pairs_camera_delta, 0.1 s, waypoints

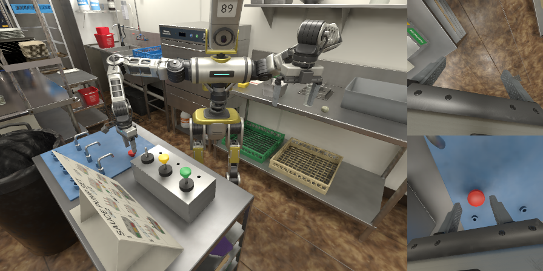R -357 58 964, 1 83 56, -74 -37 56, 56. L 301 -114 666, 0 83 55, 100 -2 4, 110. Base. Camera 646, 0 -83 -55

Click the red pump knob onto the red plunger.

R: position x=-2 y=+2 z=+3 rotation rx=+0.0 ry=+0.0 rz=+0.1 | L: position x=+1 y=+0 z=+0 | base forward=+0 left=+0 turn_left=+0.0
